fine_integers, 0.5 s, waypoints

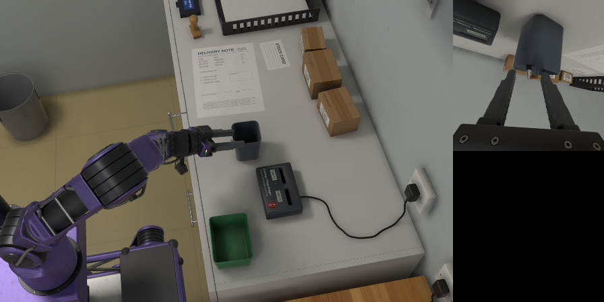R 524 259 116, 80 30 -53, -40 91 -9, 40. Camera 421 -560 1284, 5 56 -83, 98 -17 -5
52400,25894,11633,-4944,20721,1473,3997

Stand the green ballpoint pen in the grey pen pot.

48151,24304,16357,-4943,20723,1475,3997
